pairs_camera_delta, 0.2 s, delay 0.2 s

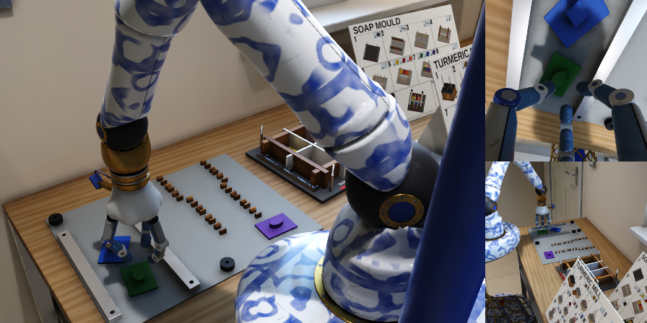R -177 157 858, 0 84 54, 90 -23 36, 32, tips 0 -24 147, 20 12 146, -21 12 147. Base. Camera 662, 1 -84 -54

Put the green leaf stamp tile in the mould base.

position x=-7 y=+9 z=-4 rotation rx=-0.2 ry=-0.2 rz=+0.5 grip=+1 thumb thumb_x=+0 thumb_y=+0 thumb_z=+0 index index_x=+0 index_y=+0 index_z=+0 middle middle_x=+0 middle_y=+0 middle_z=+0 | base forward=+0 left=+0 turn_left=+0.0
